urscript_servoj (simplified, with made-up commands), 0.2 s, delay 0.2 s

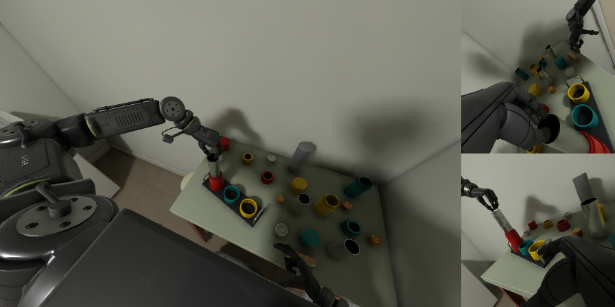R joints -50 14 4 124 95 -55 -21, 198 -88 102, -17 92 -34, 98 18 0, 81, tips 13 -11 103, 20 89 104, 5 90 105, -8 34 55, -18 33 50. L joints 56 75 -64 118 110 -57 -50, 408 222 241, 2 -8 -100, -16 98 -8, 11, tips 13 -27 104, 20 -51 105, 5 -51 105, -9 -34 55, -18 -33 50. Torso joints 873. Base. Head 23 52. Camera 121 31 677, 57 24 -78, 39 -92 0
right: servoj([-0.8710, 0.2420, 0.0785, 2.1584, 1.6507, -0.9657, -0.3714])
right: rq_move(0)
right: set_thumb([0.013, -0.011, 0.103])
right: set_index([0.020, 0.089, 0.104])
right: set_middle([0.005, 0.090, 0.105])
right: set_ring([-0.008, 0.034, 0.055])
right: set_little([-0.018, 0.033, 0.050])
left: servoj([0.9825, 1.3164, -1.1178, 2.0565, 1.9185, -1.0010, -0.8673])
left: rq_move(219)
left: set_thumb([0.013, -0.027, 0.104])
left: set_index([0.020, -0.051, 0.105])
left: set_middle([0.005, -0.051, 0.105])
left: set_ring([-0.009, -0.034, 0.055])
left: set_little([-0.018, -0.033, 0.050])
set_torso([0.873])
set_base([0.000, 0.000, 0.0000])
set_head([0.4002, 0.8999])

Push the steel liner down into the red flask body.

right: set_thumb([0.013, -0.010, 0.103])
left: servoj([0.9559, 1.3155, -1.1298, 2.0461, 1.9100, -0.9767, -0.8938])
left: set_index([0.020, -0.052, 0.106])
left: set_little([-0.017, -0.033, 0.050])
set_base([0.000, 0.000, -0.0002])
